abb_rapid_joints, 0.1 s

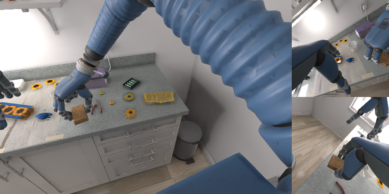R joints 118 -11 14 71 43 -48 -110, 695 79 89, 0 3 -100, -10 99 3, 58, tips 27 32 198, 42 116 199, 11 116 199, -18 69 90. L joints 150 2 -5 115 -58 4 55, 692 307 214, 0 0 -100, -100 0 0, 154, tips 26 17 196, 37 -167 198, 7 -168 200, -22 -169 194. Torso joints 352. Camera 100 -30 624, 69 -30 -66, -39 -92 0
T_ROB_R: MoveAbsJ [118.0,-11.1,14.2,70.6,43.4,-47.8,-109.8], vmax, fine, tool0;
T_ROB_R: g_MoveTo 58.0;
T_ROB_R: Set_thumb [26.6,32.4,197.7];
T_ROB_R: Set_index [42.1,116.2,199.5];
T_ROB_R: Set_middle [11.2,116.4,199.3];
T_ROB_R: Set_ring [-18.5,68.6,89.6];
T_ROB_L: MoveAbsJ [150.0,1.5,-4.5,114.8,-58.2,4.1,54.9], vmax, fine, tool0;
T_ROB_L: g_MoveTo 153.6;
T_ROB_L: Set_thumb [26.5,17.3,196.4];
T_ROB_L: Set_index [37.1,-167.1,198.5];
T_ROB_L: Set_middle [7.1,-167.7,199.5];
T_ROB_L: Set_ring [-22.0,-168.6,193.7];
Set_torso [352.2];

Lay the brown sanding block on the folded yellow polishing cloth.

T_ROB_R: MoveAbsJ [118.7,-10.2,14.2,72.5,44.1,-46.2,-109.9], vmax, fine, tool0;
T_ROB_R: g_MoveTo 43.0;
T_ROB_R: Set_thumb [27.6,50.4,194.6];
T_ROB_R: Set_index [41.2,106.2,197.6];
T_ROB_R: Set_middle [10.8,107.2,197.0];
T_ROB_R: Set_ring [-18.4,68.6,89.6];
